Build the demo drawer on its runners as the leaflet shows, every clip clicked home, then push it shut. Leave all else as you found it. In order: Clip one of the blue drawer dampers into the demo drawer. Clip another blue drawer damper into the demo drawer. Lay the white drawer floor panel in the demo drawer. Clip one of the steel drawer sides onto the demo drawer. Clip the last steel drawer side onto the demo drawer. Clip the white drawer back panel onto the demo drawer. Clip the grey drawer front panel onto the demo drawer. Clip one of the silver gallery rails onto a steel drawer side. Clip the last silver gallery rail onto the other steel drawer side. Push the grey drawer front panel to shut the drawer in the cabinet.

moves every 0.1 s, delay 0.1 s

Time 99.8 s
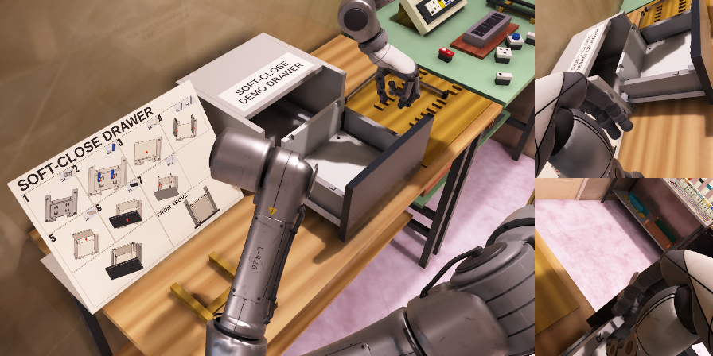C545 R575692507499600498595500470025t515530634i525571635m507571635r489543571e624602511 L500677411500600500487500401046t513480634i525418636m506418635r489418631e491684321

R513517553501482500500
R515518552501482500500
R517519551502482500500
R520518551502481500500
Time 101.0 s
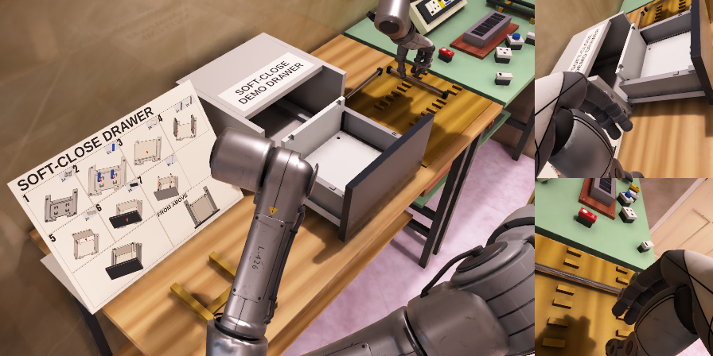C545 R601714567501600498588500547025t515530634i525571635m507571635r489543571e636613516 L500677411500600500487500401046t513480634i525418636m506418635r489418631e491684320

R533519541501480501500
R531518539501481500500
R526517533502484500500
R516517520502490500500
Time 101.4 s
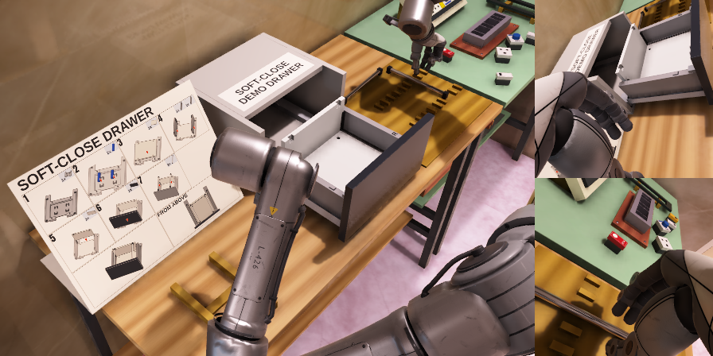C545 R615723585501600499571500570025t515530634i525571635m507571635r489543571e646620518 L501677411500600500487500401046t513480634i525418636m506418635r489418631e491684320

R508514508501495501500
R502508501
R501501499501499500500
hold
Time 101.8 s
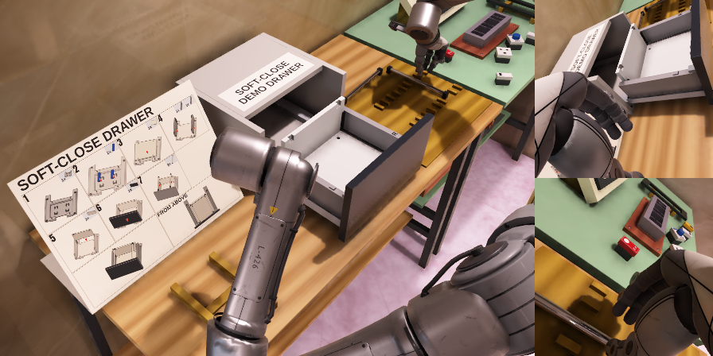C545 R617727588500600499568501573025t515530634i525571635m507571635r489543571e647623518 L500677412500600500487500401046t513480634i525418636m506418635r489418631e491684321

hold
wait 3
R499498498
hold
hold
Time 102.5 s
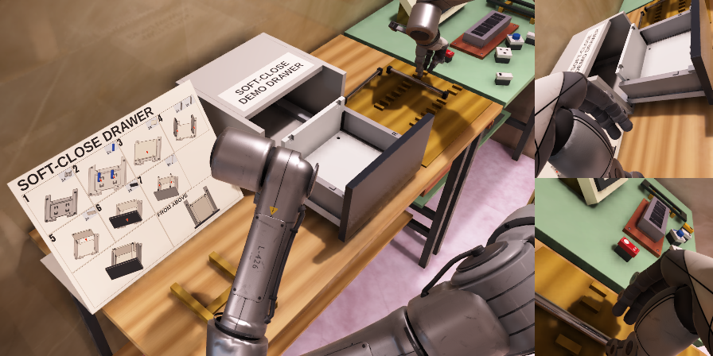C545 R617727588500600500568500573025t515530634i525571635m507571635r489543571e647623518 L500677412500600500487500401046t513480634i525418636m506418635r489418631e491684321

hold
R501505499
R501511499
R501517499500499500500e490514500
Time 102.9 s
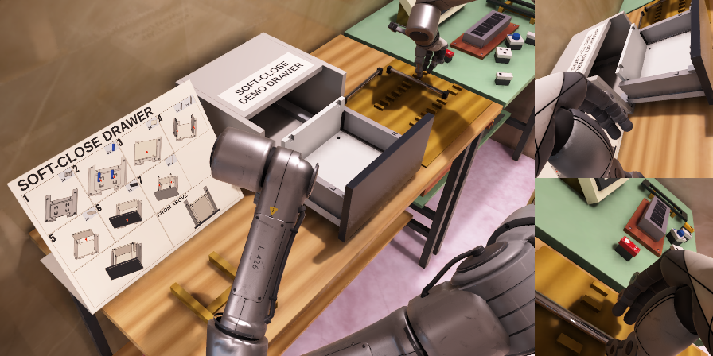C545 R617729588500600500568500573025t515530634i525571635m507571635r489543571e646623518 L500677411500600500487500401046t513480634i525418636m506418635r489418631e491684321

R501519498m500498500
R501517499t501504500i500497500m500495500
R500513498m500495500
R501507498i500496500m500495500
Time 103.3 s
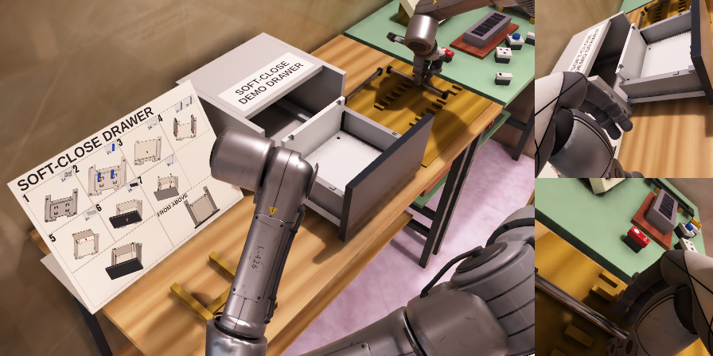C545 R617736588500600500567500574020t516532634i525569635m507568635r489543571e644628518 L500677412500600500487500401046t513480634i525418636m506418635r489418631e491684321

Rt500503500i500496500m500495500
Rm500495500
Rt500503501i500496501m500495500
Rt500503501i500496501m500495500
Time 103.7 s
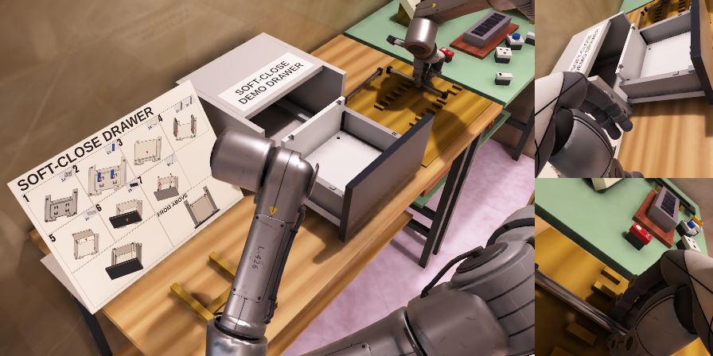C545 R617738588500600500567500574012t516535634i525565636m507561636r489543571e643630518 L500677411500600500487500401046t513480634i525418636m506418635r489418631e491684321

Rt500499500i500495500m500500499
Ri500493499
hold
Rt501512497i499497498m499495498r500500499
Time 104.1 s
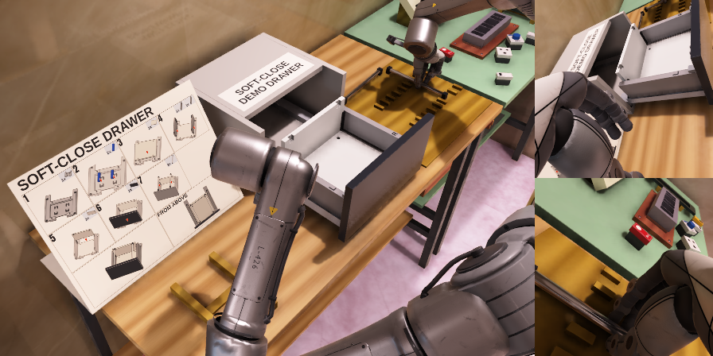C545 R617737588500600500567500574010t516534635i526559636m507561635r489543571e643630518 L500677411500600500487500401046t513480634i525418636m506418635r489418631e491684321

Rt503522494i499495497m499491497r500500497
Rt503526491i498492496m499489496r500500497
Rt502523492i498489496r500500497
Rt502522492m499488495r500500497
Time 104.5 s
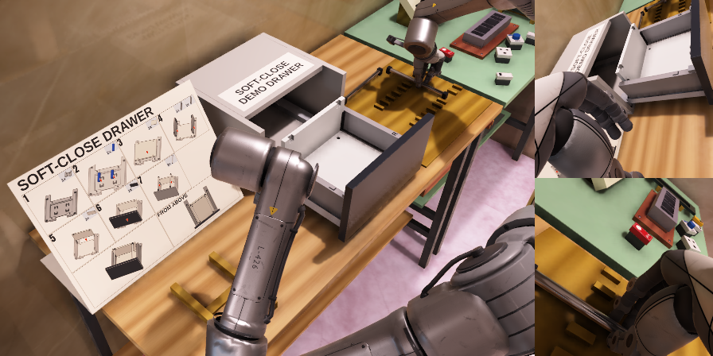C545 R617738588500600500567500574007t516538634i526561635m507560635r489543568e643630518 L500677411500600500487500401046t513480634i525418636m506418635r489418631e491684321

Rt502522492r500500497
Rt502522492r500500497
R500498499t502522492r500501497
R500491499t502522492r500501497
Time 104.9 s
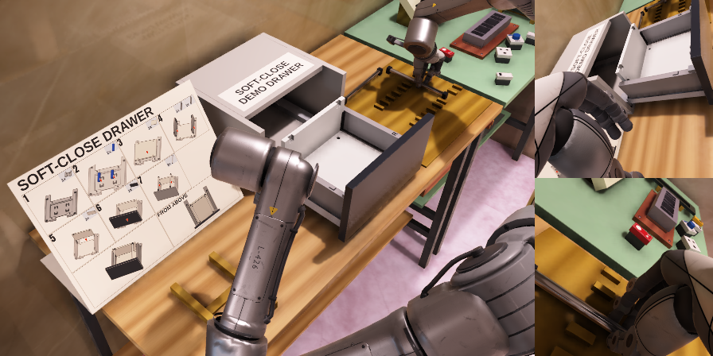C545 R617737588500600500567500574006t516537634i526560635m506560635r489544564e643630518 L500677411500600500487500401046t513480634i525418636m506418635r489418631e491684321

R500482498500501500500t502522492r500501497
R499472494500504500500t502522492m500489494r500501498
R497468488500509500500t502522492
R492470480500517500500t502522492r500502499
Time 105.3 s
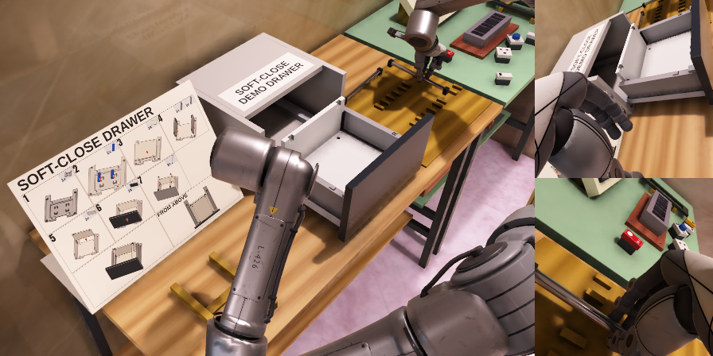C545 R616730587500600500570500571006t516537634i526560635m507560635r489545561e645626518 L500677412500600500487500401046t513480634i525418636m506418635r489418631e491684321

R489475472500525500500t502522492
R486480467500529500500t502522492
R487482466499530500500t502522492
R487482466499529500500t502522492
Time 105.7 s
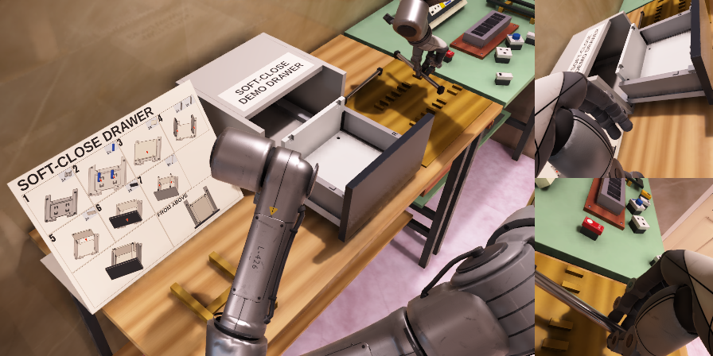C545 R612721576500600501590500544006t516537634i526560635m507560635r489547560e642619517 L500677411500600500487500401046t513480634i525418636m506418635r489418631e491684321

R488482466499530499500t502522492
R487482466499530499500t502522492i497490496e484498498
R486482466499530500500t502522492
R486482467499529500500t502522492m498488494
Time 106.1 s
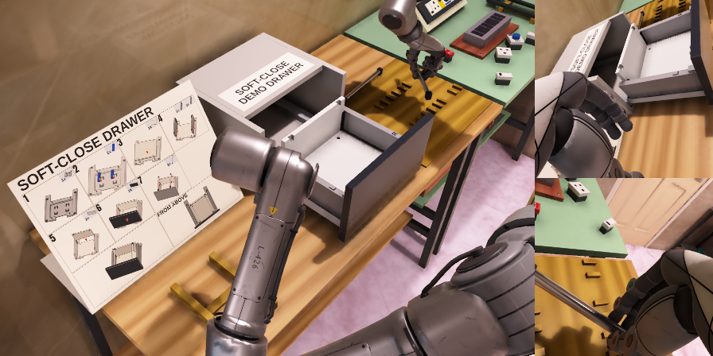C545 R607714563500600501600500504006t516537634i525560635m507560635r489547560e638617517 L500677411500600500487500401046t513480634i525418636m506418635r489418631e491684321

R486483467499529500500t502522492
R485483468499530500500t502522492
R484482469499530500500t502522492
R483482470499530500500t502522492
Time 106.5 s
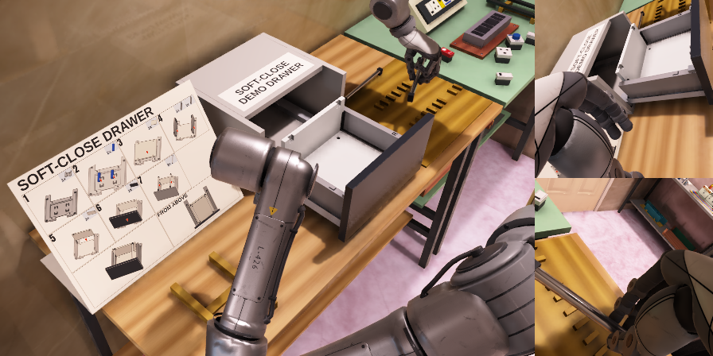C545 R601707550500600501593500463006t516537634i525560635m506559635r489547560e637615517 L500677411500600500487500401046t513480634i525418636m506418635r489418631e491684321

R482482470499530500500t502522492
R482482471499530501500t502522492
R481482472499529501500t502522492
R480482473499529500500t501522492e502495499
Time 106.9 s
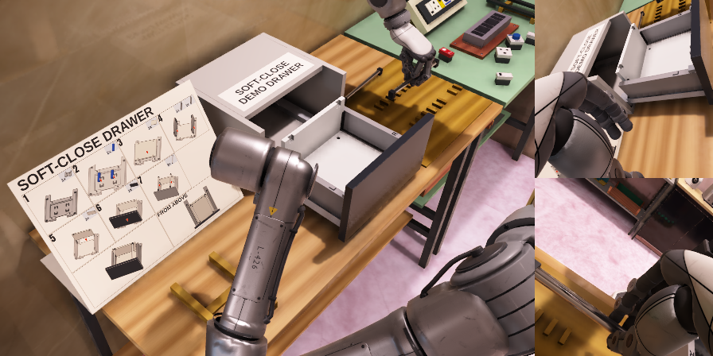C545 R594700539500600500570500429006t516537634i525560635m506559635r489547560e638615517 L500677411500600500487500401046t513480634i525418636m506418635r489418631e491684321

R479483473499530500500t501522492
R478483474500530501500t501522492
R478483475500530501500t501522492
R478482476499530501500t501522492
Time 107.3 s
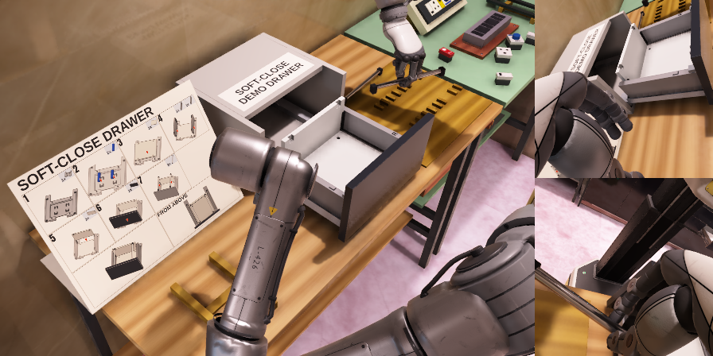C545 R585693529500600501536501407006t516537634i525560635m506559635r489547560e641612517 L500677411500600500487500401046t513480634i525418636m506418635r489418631e491684320

R476482476499530501500t501522492
R476482477499530501500t501522492
R475481477499530501500t501522492
R475482477499530501500t500522492m500488493
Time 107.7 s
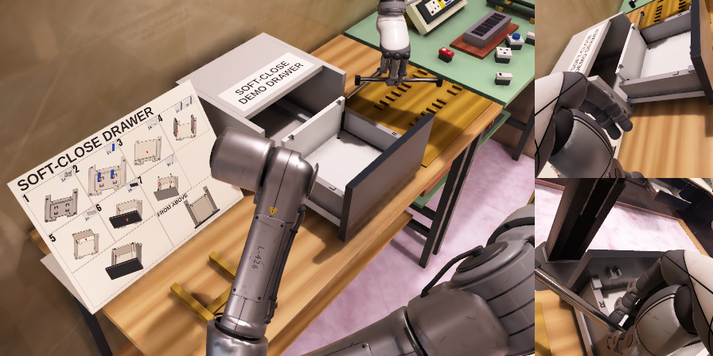C545 R575687519500600500496500400006t516537634i525560635m506559635r489547560e646609516 L500677411500600500487500401046t513480634i525418636m506418635r489418631e491684321

R475483477500530501500t500522492e508487497
R476486478500529501500t500522492e508488497
R477492479500528501500t500522492m500489494
R480506481499525501500t500522492
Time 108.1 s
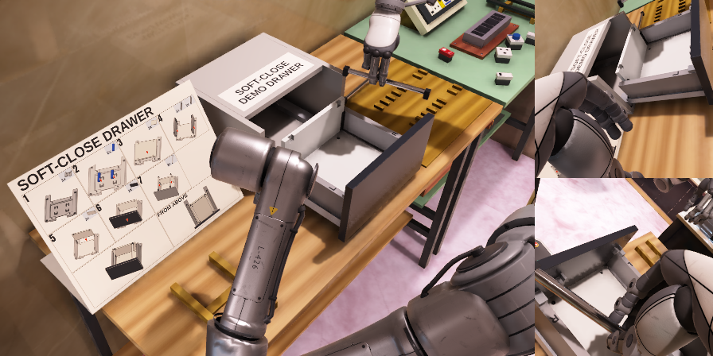C545 R565681511501600501457501410006t516537634i525560635m506559634r489547560e651604515 L500677411500600500487500401046t513480634i525418636m506418635r489418631e491684321

R484519485499520501500t500522492
R490529491500513501500t500522492i499490496
R495532495500507501500t500522492
R499529497t500522492
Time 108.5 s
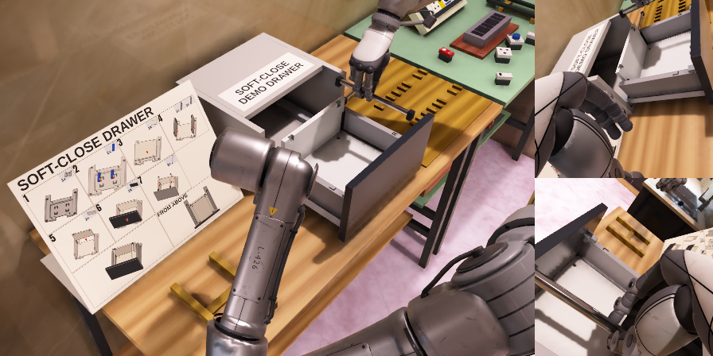C545 R560689506501600500436501423006t516537634i526559635m507559635r489547560e651605515 L500677411500600500487500401046t513480634i525418636m506418635r489418631e491684321

R500522498t500522492i497491497
R500511499t500522492
Rt500522492
Rt500522492
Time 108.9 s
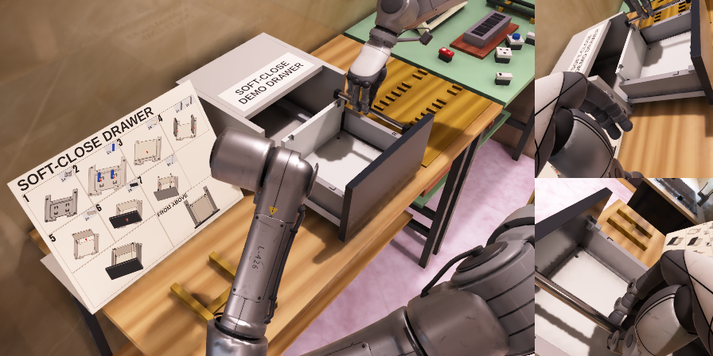C545 R559697506500600500435500424006t516537634i525560636m507559634r489547560e650610516 L500677411500600500487500401046t513480634i525418636m506418635r489418631e491684321

Rt500522492
R501499499t500522492
R501500497501500497500t500522492
R501501496501501494500t500522492
R500500495501501493500t500522492
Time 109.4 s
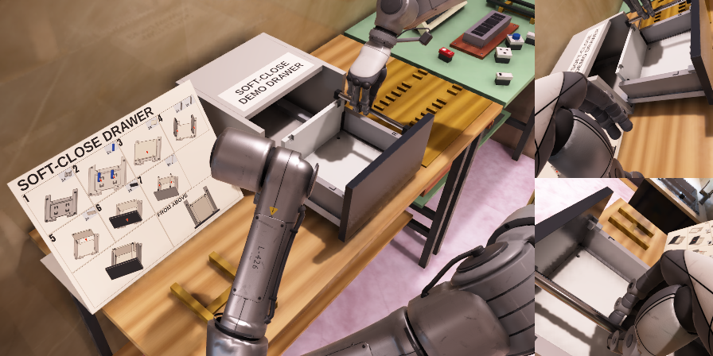C545 R559697505502600500435502424006t516537634i525560636m507559634r489547560e649610516 L500677411500600500487500401046t513480634i525418636m506418635r489418631e491684321

R500500496501500494500t500522492
R502501498501500496500t500522492
R503502500t500522492m498488494
R503503500t500522492
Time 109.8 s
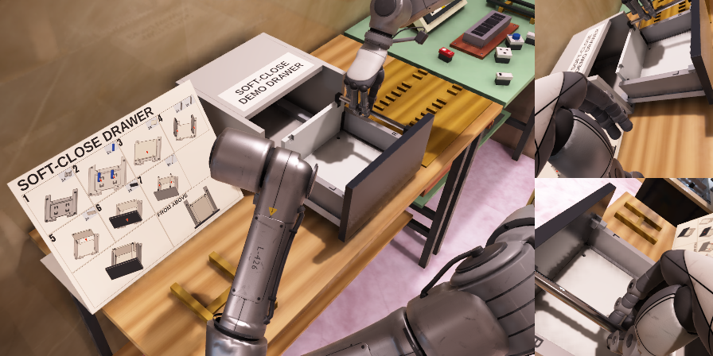C545 R560698504510600501435507425006t516537634i525560636m507559634r489547560e645608516 L500677411500600500487500401046t513480634i525418636m506418635r489418631e491684321

R503503500501500501500t500522492
R502503500502500502500t499522492
R502503499502500502500t499522492
R501503498t499522492
